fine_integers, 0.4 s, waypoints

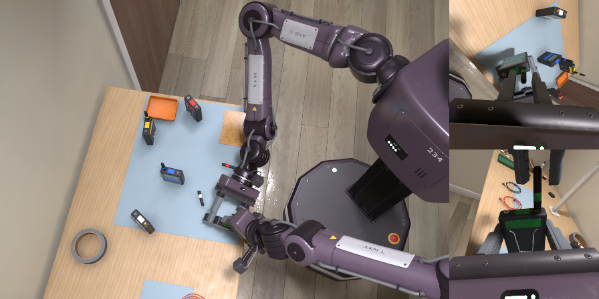R 542 -172 127, 85 44 -30, 53 -63 56, 64. L 539 -141 203, 20 -55 -81, 17 -80 58, 26. Camera 686 40 1302, -22 -30 -93, -81 58 0
54233,-17178,12675,20933,12984,18004,6436,53899,-14138,20328,25091,2969,1903,2560

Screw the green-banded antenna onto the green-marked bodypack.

54579,-17780,11950,21029,12843,18109,5464,53302,-12709,22498,25093,3001,1890,2560
